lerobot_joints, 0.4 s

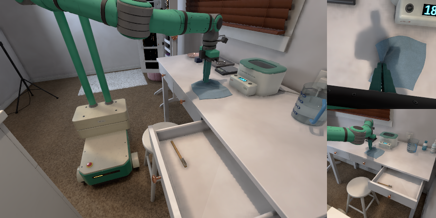R joints -48 74 -91 69 -104 84 32, 168 694 145, 0 0 -100, 100 -6 0, 3. Camera 869 281 505, -80 19 -57, 26 96 -5
{"j1.pos": -47.8, "j2.pos": 74.5, "j3.pos": -90.7, "j4.pos": 69.2, "j5.pos": -104.5, "j6.pos": 83.8, "j7.pos": 31.5, "grip.pos": 2}

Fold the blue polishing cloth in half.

{"j1.pos": -43.7, "j2.pos": 74.8, "j3.pos": -87.1, "j4.pos": 68.3, "j5.pos": -99.0, "j6.pos": 84.3, "j7.pos": 25.1, "grip.pos": 5}
